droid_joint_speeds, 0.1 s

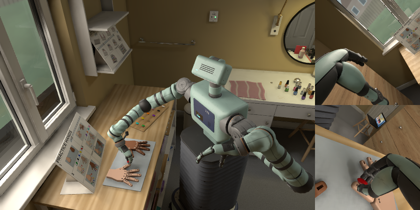R joints 52 40 -43 71 123 -91 -49, 513 -156 827, -1 3 -100, -19 98 3, 10, tips 12 26 104, 18 48 105, 3 50 105. L joints -3 83 61 123 131 -90 37, 355 364 1250, 38 -18 -91, -82 38 -42, 81, tips 13 10 103, 18 -89 104, 3 -90 105. Torso joints 254. Base. Camera 783 802 1930, -37 -73 -58, -88 47 -3

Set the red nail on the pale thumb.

[-0.06, -0.03, 0.00, -0.03, -0.07, 0.07, -0.05, 1.00, 0.000, 0.000, 0.000, 0.000, 0.000, 0.000, 0.000, 0.000, 0.000, 0.00, 0.00, 0.00, 0.00, 0.00, 0.00, 0.00, 0.00, 0.000, 0.000, 0.000, 0.000, 0.000, 0.000, 0.000, 0.000, 0.000, 0.000, 0.000, 0.000, 0.00]
